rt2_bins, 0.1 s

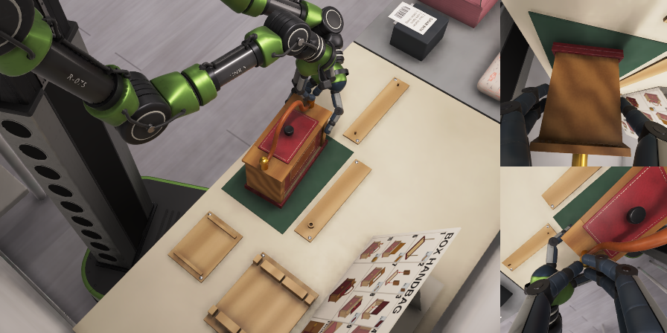R 459 184 978, 0 -1 -100, -84 -54 1, 0, tips 0 -9 145, 12 6 145, -12 7 146. L 455 182 871, -27 -76 -59, 94 -33 0, 95, tips 0 57 146, 12 -56 147, -12 -56 147. Base. Camera 551 -637 2039, -15 48 -86, 97 24 -4

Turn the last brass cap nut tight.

0 128 127 128 128 128 86 255 128 128 128 128 128 128 128 128 128 128 128 128 128 128 128 94 128 126 128 128 129 128 128 129 128 128 128 128
